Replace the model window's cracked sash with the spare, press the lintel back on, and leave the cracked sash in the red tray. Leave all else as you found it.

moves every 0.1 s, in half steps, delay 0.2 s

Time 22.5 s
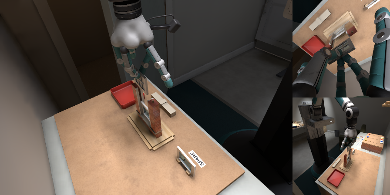C542 R486568355500600500413500450003t500490646i598468641m506507647r494507647l410471645e574455373

R437554443i497501501
R455574459
R473592476
R487602489
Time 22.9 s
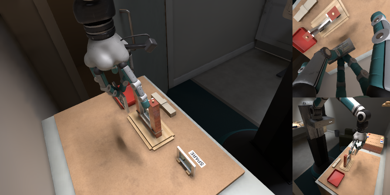C542 R472574342501600500413501450003t500490646i591470644m506507647r494507647l411471645e563472366

R493604495
R495598496
R498588496
R499566498i499500501m493489492r507490492
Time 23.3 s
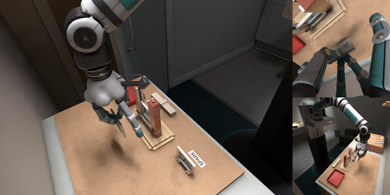C542 R467596338501600500413501450003t500490646i590471645m506507647r494507647l411471645e556488363

R500542500
R500518500
R501504502
hold
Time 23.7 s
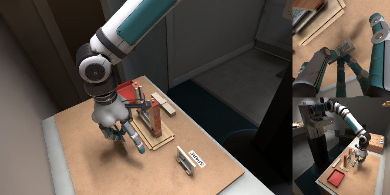C542 R467611337500600500413500450003t500490646i590471645m506507647r493507647l411471645e553500362

hold
R501504502496500497500
R499510503491498496500
R499516503492498498500
